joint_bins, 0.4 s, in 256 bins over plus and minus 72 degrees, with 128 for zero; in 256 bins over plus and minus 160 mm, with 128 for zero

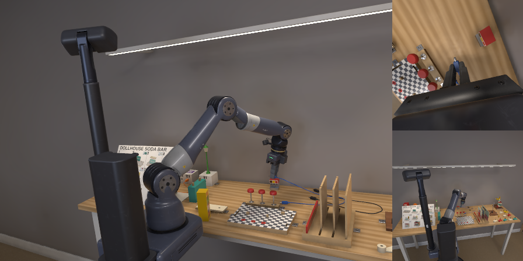R joints 32 57 54 13 75 -114, 572 -267 111, 5 23 -97, 98 -22 0, 11. Torso joints 593. Base. Camera -826 -680 618, 85 49 -18, 48 -87 -10

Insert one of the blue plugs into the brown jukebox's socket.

126 107 155 130 116 155 0 128 128 128 128
